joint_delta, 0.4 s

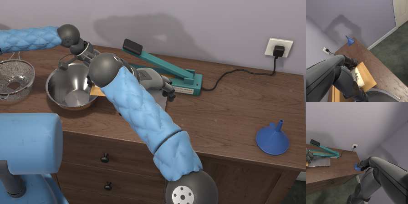R joints 136 6 -84 94 -87 96 -91, 428 61 429, 0 0 -100, 100 0 0, 96, tips 17 -13 122, 29 106 124, 6 107 125, -18 107 121. L joints 58 79 -53 109 97 -56 -21, 481 360 138, -1 -2 -100, -71 71 -1, 77, tips 17 0 125, 28 -95 126, 6 -92 124, -17 -92 121. Torso joints 325. Camera 45 -472 1303, 37 47 -80, 81 -58 3

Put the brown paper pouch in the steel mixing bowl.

R500500500500499500499500 L429674476538667593329482t500493500i500506500m500503500r500502500
